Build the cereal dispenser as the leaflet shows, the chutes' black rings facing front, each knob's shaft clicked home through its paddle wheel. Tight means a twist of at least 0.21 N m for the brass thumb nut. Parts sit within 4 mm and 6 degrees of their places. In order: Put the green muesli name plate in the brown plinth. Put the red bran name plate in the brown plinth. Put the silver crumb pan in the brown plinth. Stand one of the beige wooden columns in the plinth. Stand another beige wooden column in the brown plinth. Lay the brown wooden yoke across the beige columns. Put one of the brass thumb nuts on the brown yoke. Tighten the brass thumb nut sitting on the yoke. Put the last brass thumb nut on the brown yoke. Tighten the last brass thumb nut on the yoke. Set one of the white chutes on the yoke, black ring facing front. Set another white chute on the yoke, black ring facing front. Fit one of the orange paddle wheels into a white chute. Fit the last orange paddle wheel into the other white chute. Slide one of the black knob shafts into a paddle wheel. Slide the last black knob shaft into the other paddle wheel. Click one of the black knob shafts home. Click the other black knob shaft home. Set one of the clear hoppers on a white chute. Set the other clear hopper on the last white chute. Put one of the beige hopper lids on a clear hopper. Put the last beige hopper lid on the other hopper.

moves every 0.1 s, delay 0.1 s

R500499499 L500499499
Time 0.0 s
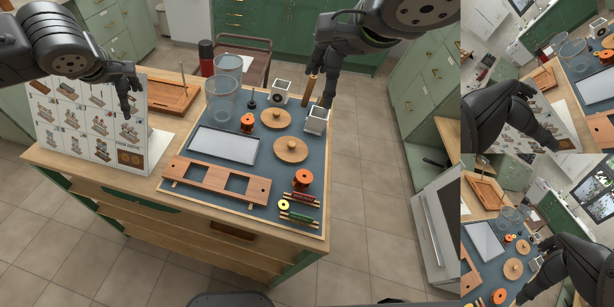C552 R539555329500600500497500600080t513490603i518589604m503590605r489590602l476588586e599495259 L444577347500600500503500400081t513510603i518411604m503410605r489410602l476412586e385533275 E498552

R506498503502500500500e506507503 L502499496500505500500
R515496510506501500500e515515503 L505499492501512500500
R524494517509502499500e520519500 L508499489501518499500
R529493521511502499500e519518498 L509499487501521499500
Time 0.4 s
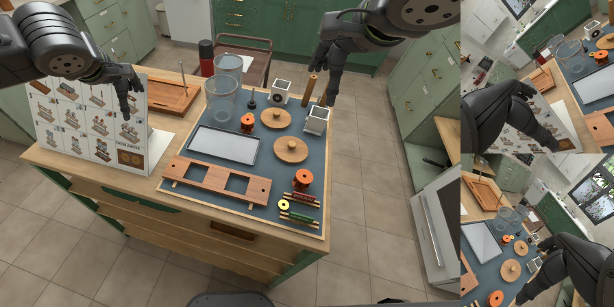C552 R542554332500600505498495600080t513490603i518589604m503590605r489590602l476588586e602498260 L445577345500600501493501400081t513510603i518411604m503410605r489410602l476412586e384534274 E498552

R531492522512503499500 L509500487500523499500
R531491522512504499500 L507500488501523499500
R530491523512504499500 L507501489501523499500
R530491523511504499500 L506503490501523498500
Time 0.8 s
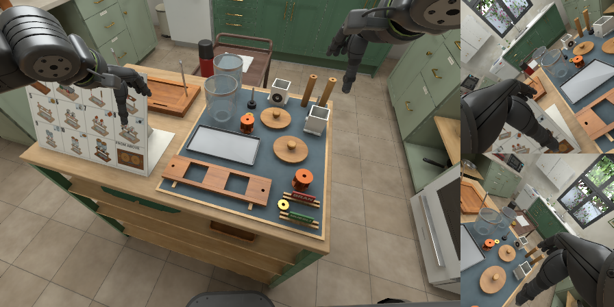C552 R552551340501599517502483599080t513490603i518589604m503590605r489590602l476588586e607503258 L447577342501600501468501405081t513510603i518411604m503410605r489410602l476412586e381536270 E498552

R530491523512504499500 L506507490500524498500
R531492522512504499500 L506512491500524499500
R531492522512504499500 L505517492501524499500
R531492522513504500500 L505522492501523499500
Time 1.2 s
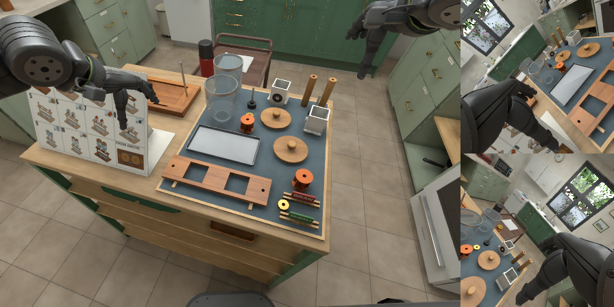C552 R562548348503596529505471595080t513490603i518589604m503590605r489590602l476588586e611507257 L449580339503600501444502417081t513510603i518411604m503410605r489410602l476412586e380539269 E498552

R531492523513504500500 L504526492501523498500
R530492523513505500500 L504529492501523498500
R529491523512505499500 L504531493501523499500e501511504
R528491524512505499500 L504532493501523499500
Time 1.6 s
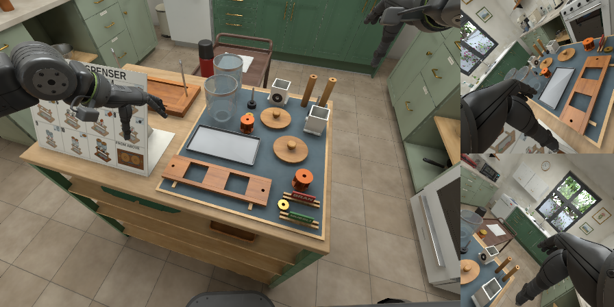C552 R572546356505591542510458590080t513490603i518589604m503590605r489590602l476588586e614511256 L451589337504600501425504434081t513510603i518411604m503410605r489410602l476412586e379543269 E498552

R523493519510504499500 L504526494501519499500
R515495512 L502517496
L501507497500506500500
L500502498
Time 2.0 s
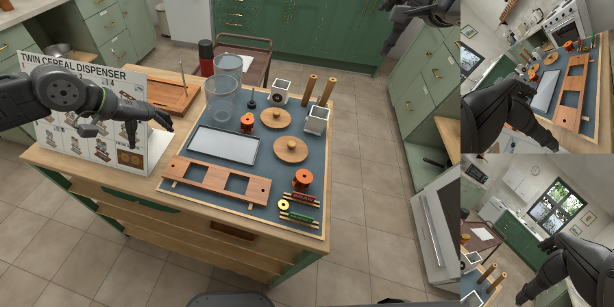C552 R578544361507587549512451586080t513490603i518589604m503590605r489590602l476588586e615513257 L452596336505600500415505447081t513510603i518411604m503410605r489410602l476412586e379546269 E498552

hold
hold
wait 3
R500499497 L500499498
hold
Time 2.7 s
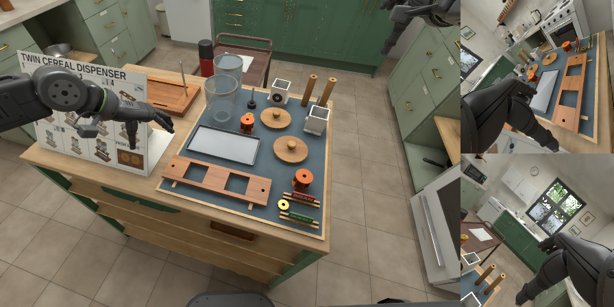C552 R578544361507587549513450586080t513490603i518589604m503590605r489590602l476588586e615513257 L452596336505600500415504448081t513510603i518411604m503410605r489410602l476412586e379546270 E498552

hold
hold
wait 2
Li501500500r500509501l500502501
Lm501500500r500536496l502520506
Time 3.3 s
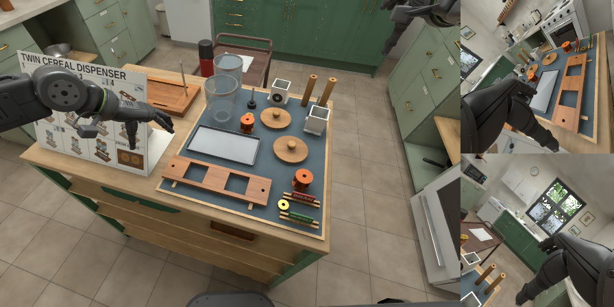C552 R578544361507587549513450586080t513490603i518589604m503590605r489590602l476588586e615514257 L452596336505600500415504448081t513510603i518411604m503410605r489412602l476413586e379546270 E498552

Li502500500m502500500r502553473l505545497
Lr502542457l506551473
Lr502518463l503530461
Ll502509470
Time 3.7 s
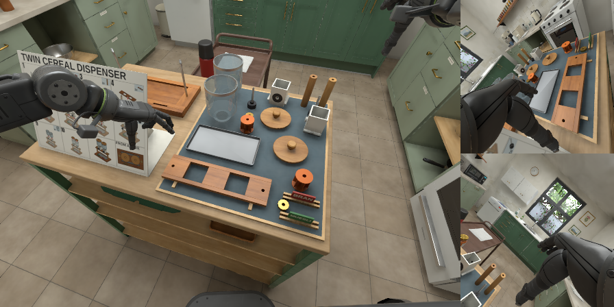C552 R578544361507587549513450586080t513490603i518589604m503590605r489590602l476588586e615514257 L452596336505600500415504448081t513510603i520411604m505410605r491467563l482468564e379546270 E498552

Ll500500489
Lr500500496l501500496
Lr500499497 B500501498
Lr500500498l500499498 B499502493
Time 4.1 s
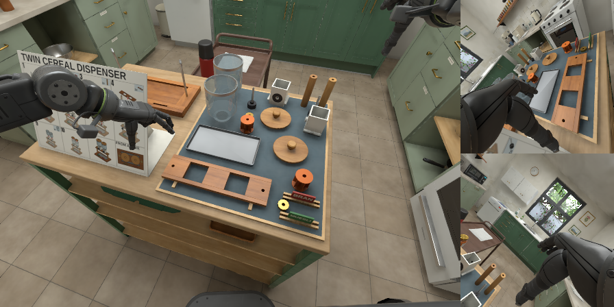C552 R578544361507587549513450586080t513490603i518589604m503590605r489590602l476588586e615514257 L452596336505600500415504448081t513511603i520411604m505410605r491466556l482468551e379546270 E498552

R499499499 B499504485
B498506477
B498509470
B497511463
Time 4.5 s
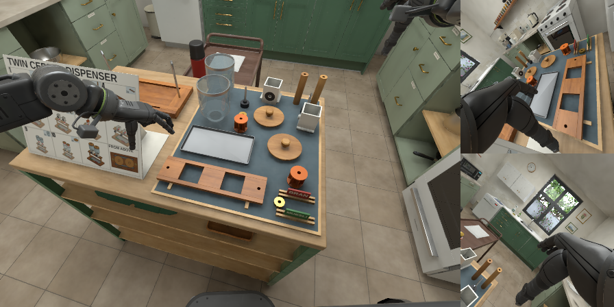C552 R578544361507587549513450586080t513490603i518589604m503590605r489590602l476588586e615513257 L452596335505600500415504448081t513511603i520411604m505410605r492467556l482467550e379546270 E498552

B497512457
B497514451
B497516445
B496518439
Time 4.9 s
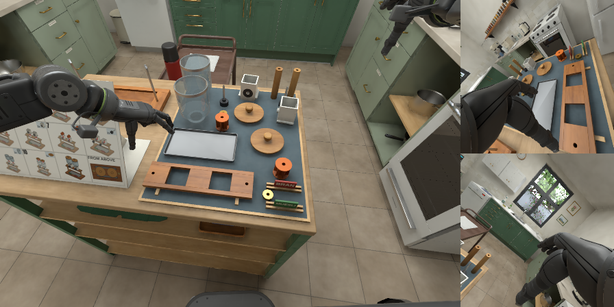C552 R578544361507587549513450586080t513490603i518589604m503590605r489590602l476588586e615513257 L452596336505600500415504448081t513511603i520411604m505410605r492467556l482467550e379546270 E498552

B495519434
B495520430
L499499498 B496521427
B496522423
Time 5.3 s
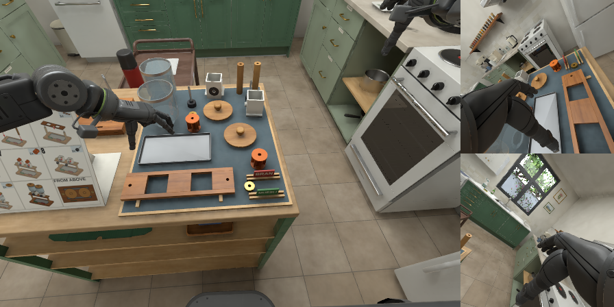C552 R578544361507587549513450586080t513490603i518589604m503590605r489590602l476588586e615513257 L452596336505600500415504448081t513511603i520411604m505410605r492467556l482467550e379546270 E498552

B495523421
B495523419
B495523418
B495524417
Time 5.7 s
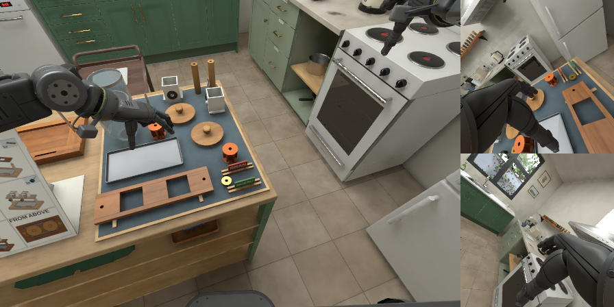C552 R578544361507587549513450586080t513490603i518589604m503590605r489590602l476588586e615513257 L451596336505600500415504448081t513511603i520411604m505410605r492467556l482467550e379546270 E498552

B495524418
B495523419
B495523421
B495522423
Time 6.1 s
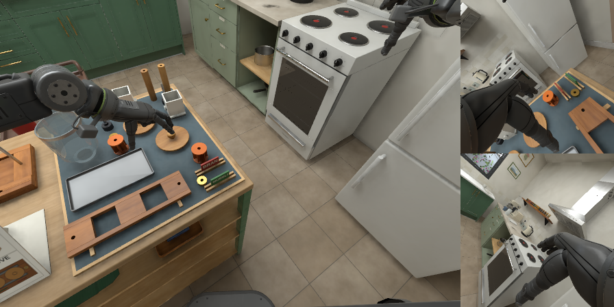C552 R578544361507587549513450586080t513490603i518589604m503590605r489590602l476588586e615513257 L451596336505600500415504448081t513511603i520411604m505410605r492467556l482467550e379546270 E498552

B496521426
B496520429
B496519433
B496518438
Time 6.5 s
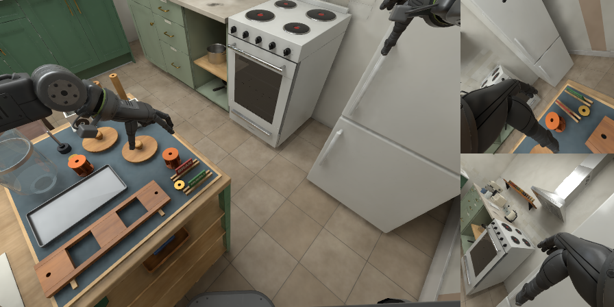C552 R578544361507587549513450586080t513490603i518589604m503590605r489590602l476588586e615513257 L451596336505600500415504448081t513511603i520411604m505410605r492467556l482467550e379546270 E498552

R500499498 B496516444
B496514450
B497513456
B497511462
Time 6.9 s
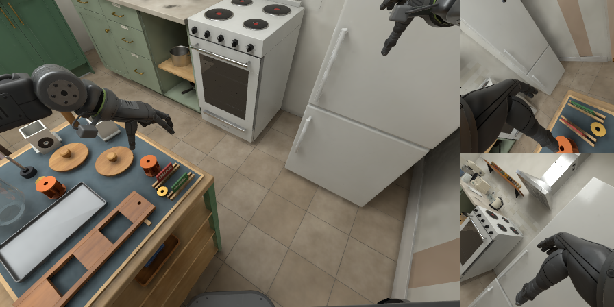C552 R578544361507587549513450586080t513490603i518589604m503590605r489590602l476588586e615514257 L451596336505600500415504448081t513511603i520411604m505410605r492467556l482467550e379546270 E498552

B498509469
B498507476
B499505484
B499502491
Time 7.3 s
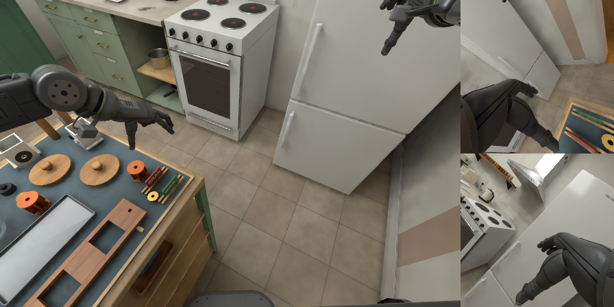C552 R578544361507587549513450586080t513490603i518589604m503590605r489590602l476588586e616513257 L452596336505600500415504448081t513511603i520411604m505410605r492467556l482467550e379546270 E498552

hold
hold
hold
hold
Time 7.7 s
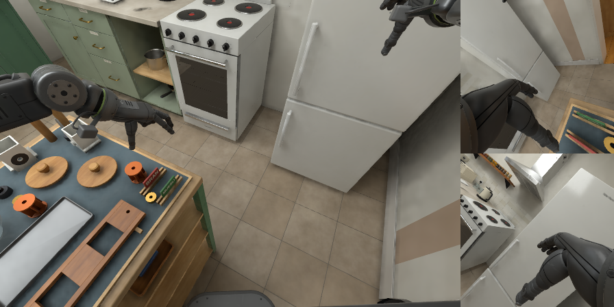C552 R578544361507587549513450586080t513490603i518589604m503590605r489590602l476588586e615513257 L451596336505600500415504448081t513511603i520411604m505410605r492467556l482467550e379546270 E498552

hold
L502507494500507500500t500495501i500508501m500505500
L506514489501514499500t500490501i500513501m500511500
L507518486501520499500t500489501i500513500m500512500
L508519486501523499500t500488500i500511500m500512500
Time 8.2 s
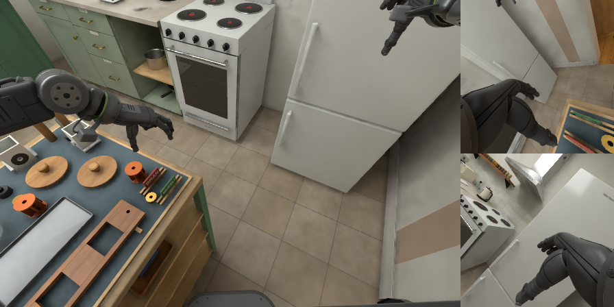C552 R578544361507587549513450586080t513490603i518589604m503590605r489590602l476588586e615513257 L453599333505600500409505458067t513501605i520424605m505420605r492467556l482467550e379548270 E498552

L507518486501524499500t500488500i500512500m500512500
L507517487501524499500t500488500i500512500m500512500
L506516488500524499500t500488500i500512500m500512500
L506515488500523498500t500489500i500505500m500512500
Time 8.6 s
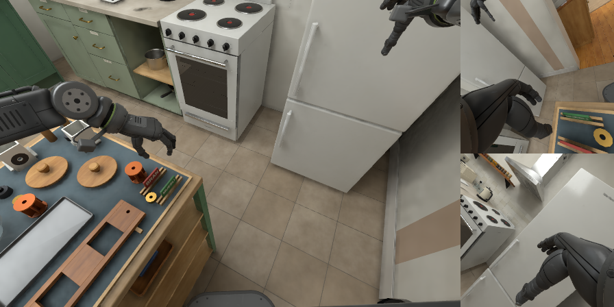C552 R578544361507587549513450586080t513490603i518589604m503590605r489590602l476588586e615513257 L455605329506600499402506483037t513487605i520439605m505436605r492467556l482467550e381551273 E498552

L506514489500523498500t500490500i500505500m500505500
L506513490501523499500t500497500i500504500m500505500e509508513
L505512491501524499500t500497500e510506514
L505512491500524499500t501489497i499506499m500507498r500499499l500500499e511505515
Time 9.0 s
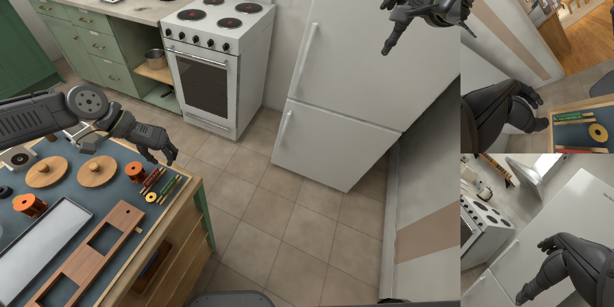C552 R578544361507587549513450586080t513490603i518589604m503590605r489590602l476588586e615513257 L457610326507600498401507509023t513479605i520444605m505443605r492467556l482467550e383554276 E498552

L504511491500524499500t500498500i500501500m500501500r500499500l501500500
L504510492500523499500i500499500
L504509492501523499500
L503509493501522499500
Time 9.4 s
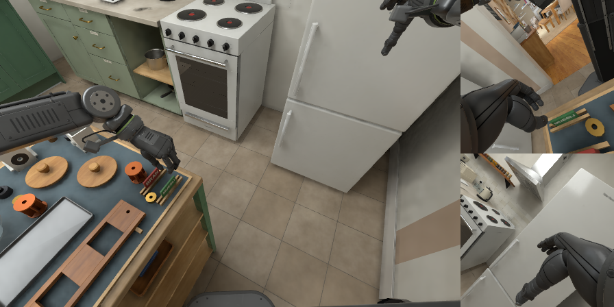C552 R578544361507587549513450586080t513490603i518589604m503590605r489590602l476588586e615513257 L458613324508600496406508534019t513476605i520445605m505445605r492466555l483467550e387556281 E498552

L502506494501516499500
hold
L500501498500504500500
hold
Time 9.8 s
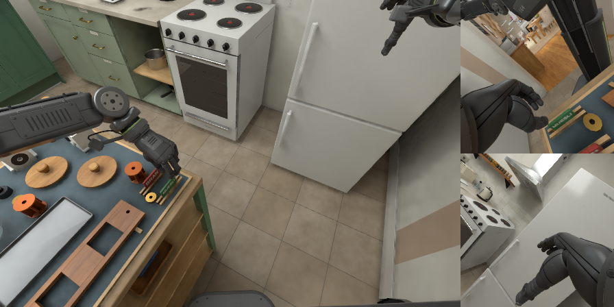C552 R578544361507587549513450586080t513490603i518589604m503590605r489590602l476588586e615513257 L459615323508600496412509547019t513477605i520445605m505445605r492466556l483467550e389558283 E498552

L500499499
hold
L500501499
L500512501
L501524502
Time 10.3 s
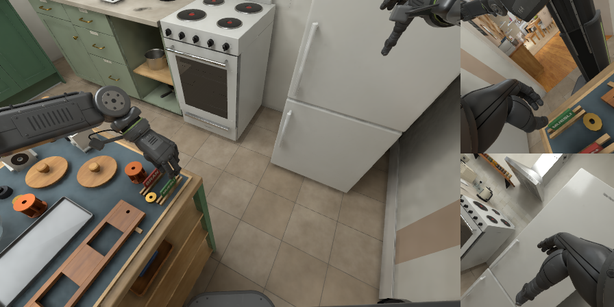C552 R578544361507587549513450586080t513490603i518589604m503590605r489590602l476588586e615513257 L459615323508600496412509547020t513477605i520445605m505445605r492466556l483467550e389558283 E498552

L501531502
L501531501e507512505
L500526500e505509503
L499520499e505507504
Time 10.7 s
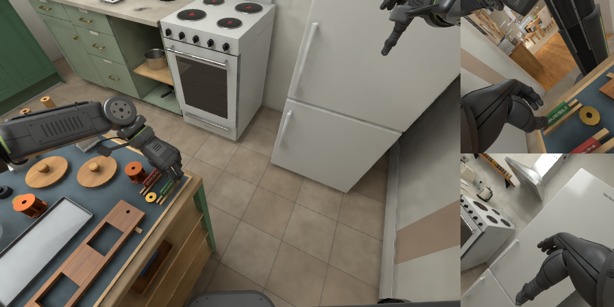C552 R578544361507587549513450586080t513490603i518589604m503590605r489590602l476588586e615513257 L459624324508600496412509547020t513477605i520445605m505445605r492466556l483467550e391562285 E498552

L500512499
hold
hold
hold
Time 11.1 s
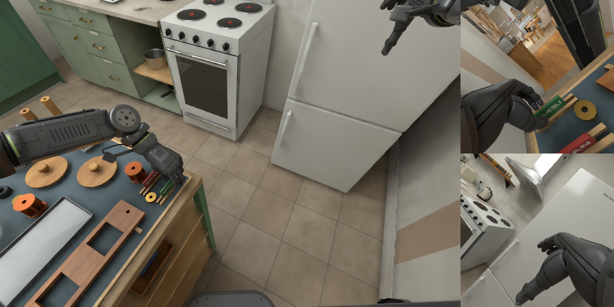C552 R578544361507587549513450586080t513490603i518589604m503590605r489590602l476588586e615513257 L459628324508600496412509547020t513477605i520445605m505445605r492466556l483467550e392563285 E498552

hold
Lt500497500i500502500m500503500
Lt500494500i500505500m500505500
Lm500505500
Lt500495500i500505500m500505500
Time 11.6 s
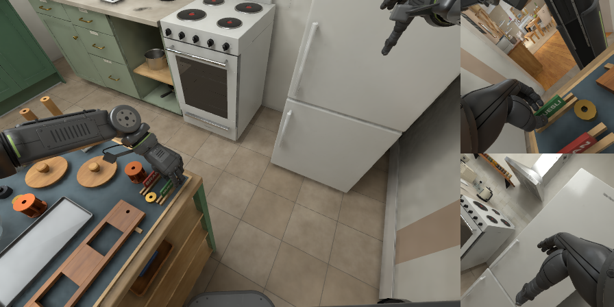C552 R578544361507587549513450586080t513490603i518589604m503590605r489590602l476588586e615513257 L459628324508600496412509547012t513473605i520448605m505448605r492466556l483467550e392563285 E498552

Lt500495500i500505500m500505500
Lt500499500i500505500m500506500
Li500505500m500506500
L500500498i500505500
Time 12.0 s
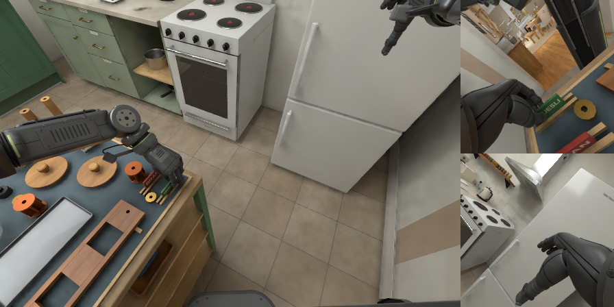C552 R578544361507587549513450586080t513490603i518589604m503590605r489590602l476588586e615513257 L459628324508600496412509547004t513471605i520454606m505455606r492466556l483467550e392563285 E498552

Lt501485495i499505498m500505497r500500499l500500499
Lt503471487i497511494m499510493r500500497l500500498
Lt505463479i496515491m498515489
Lt505465480r500500498l500500498
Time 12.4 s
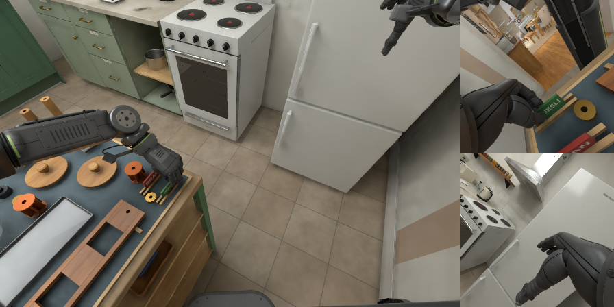C552 R578544361507587549513450586080t513490603i518589604m503590605r489590602l476588586e615513257 L459629324508600496412509547000t512468604i519456605m506456605r492466554l482467549e392563285 E498552

Lm498516489r500500498l500500498
Lr500500498
Lm498516490r500500498l501499498
hold
Lr500500498l500500498
L500497499
L500487499
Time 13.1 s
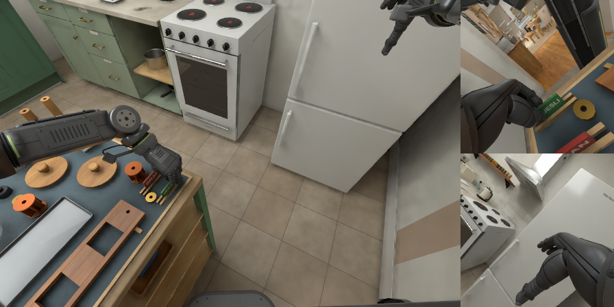C552 R578544361507587549513450586080t513490603i518589604m503590605r489590602l476588586e616513256 L459629323508600496412509547000t512468604i520456605m505456605r492466550l482466545e392563285 E498552

L500474499500499500500r500499498l500499499
L498459501500496500500
L495449503501492499500
L491440506501487499500e484474485
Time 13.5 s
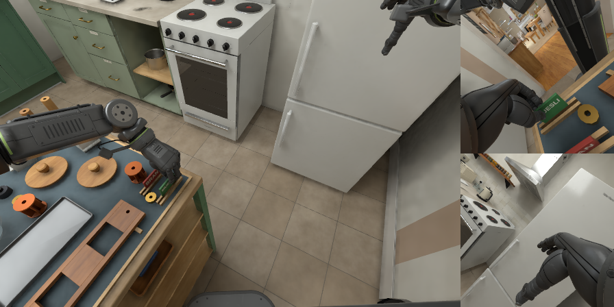C552 R578544361507587549513450586080t513490603i518589604m503590605r489590602l476588586e615513257 L459620324508600496411509545000t513467604i520456605m505456605r492465548l482466544e389559283 E498552

L488434508501483498500e484471484
L486430510501480498500
L485429510501478498500
L485429510501478498500
